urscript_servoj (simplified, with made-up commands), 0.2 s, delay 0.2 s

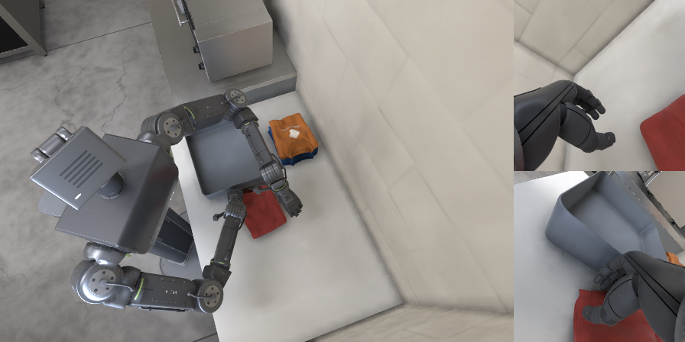R joints 44 3 -98 88 60 -48 -29, 244 171 38, 1 -2 -100, -41 91 -2, 36, tips 12 15 104, 18 64 106, 4 63 106, -11 64 102, -23 65 92. L joints 35 55 -61 113 41 -46 15, 476 172 132, 10 4 -99, -75 66 -5, 29, tips 13 -19 104, 18 -61 105, 3 -60 105, -11 -61 102, -23 -62 91. Torso joints 846. Base. Camera 485 -136 1208, -14 37 -92, 97 25 -5
right: servoj([0.7730, 0.0455, -1.7094, 1.5350, 1.0540, -0.8455, -0.5104])
right: rq_move(142)
right: set_thumb([0.012, 0.015, 0.104])
right: set_index([0.018, 0.064, 0.106])
right: set_middle([0.004, 0.063, 0.106])
right: set_ring([-0.011, 0.064, 0.102])
right: set_little([-0.023, 0.065, 0.092])
left: servoj([0.6049, 0.9593, -1.0639, 1.9661, 0.7094, -0.8025, 0.2671])
left: rq_move(162)
left: set_thumb([0.013, -0.019, 0.104])
left: set_index([0.018, -0.061, 0.105])
left: set_middle([0.003, -0.060, 0.105])
left: set_ring([-0.011, -0.061, 0.102])
left: set_little([-0.023, -0.062, 0.091])
set_torso([0.846])
set_base([0.000, 0.000, 0.0000])

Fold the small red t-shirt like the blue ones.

right: servoj([0.7566, 0.0036, -1.7364, 1.4104, 1.1465, -0.8171, -0.6846])
right: set_ring([-0.010, 0.064, 0.102])
right: set_little([-0.023, 0.064, 0.092])
left: set_index([0.017, -0.061, 0.105])
left: set_ring([-0.010, -0.060, 0.102])
left: set_little([-0.024, -0.062, 0.092])
set_base([0.000, 0.000, -0.0003])
